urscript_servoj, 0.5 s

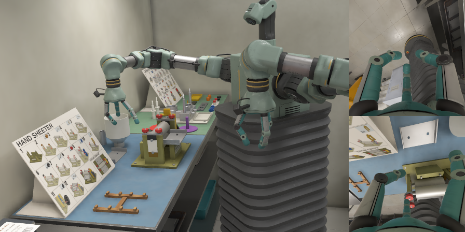R joints 104 50 -99 86 -118 112 -11, 538 -344 194, 0 0 -100, -98 -18 0, 118, tips 0 -12 147, 82 47 140, -83 47 140. L joints 132 74 -109 125 -112 125 -34, 337 360 269, 0 -1 -100, 75 -66 1, 33, tips 0 30 147, 18 -11 147, -18 -11 147. Torso joints 387. Base. Camera 974 1229 669, -39 -88 -28, -90 42 -7
servoj([1.8090, 0.8791, -1.7268, 1.5072, -2.0662, 1.9567, -0.1970]) # right
rq_move(43) # right
set_thumb([0.000, -0.012, 0.147]) # right
set_index([0.082, 0.047, 0.140]) # right
set_middle([-0.083, 0.047, 0.140]) # right
servoj([2.3084, 1.2867, -1.9016, 2.1857, -1.9566, 2.1867, -0.5863]) # left
rq_move(197) # left
set_thumb([0.000, 0.030, 0.147]) # left
set_index([0.018, -0.011, 0.147]) # left
set_middle([-0.018, -0.011, 0.147]) # left
set_torso([0.387])
set_base([0.000, 0.000, 0.0000])

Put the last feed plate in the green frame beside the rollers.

servoj([1.8094, 0.8792, -1.7266, 1.5090, -2.0666, 1.9569, -0.1959]) # right
set_index([0.083, 0.047, 0.139]) # right
servoj([2.3089, 1.2873, -1.9015, 2.1865, -1.9573, 2.1872, -0.5873]) # left
set_index([0.019, -0.011, 0.147]) # left
set_middle([-0.019, -0.010, 0.147]) # left
set_base([0.000, 0.001, 0.0001])
